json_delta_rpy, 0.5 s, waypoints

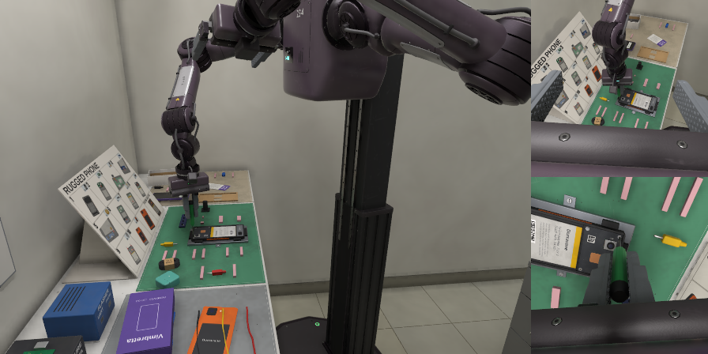R 420 -108 104, 0 0 -100, 99 13 0, 14. L 353 174 557, 15 -88 -45, -99 -11 -13, 110. Base. Camera 504 862 562, -30 -89 -34, -95 32 0

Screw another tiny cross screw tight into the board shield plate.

{"right": {"position": {"x": -0.3, "y": -0.4, "z": -3.4}, "rotation": {"roll": 0.3, "pitch": -0.1, "yaw": -28.2}, "grip": 0.00}, "left": {"position": {"x": -0.2, "y": -0.6, "z": 0.1}, "rotation": {"roll": 0.1, "pitch": -0.1, "yaw": 0.0}}, "base": {"forward": 0.1, "left": 0.3, "turn_left": 0.0}}
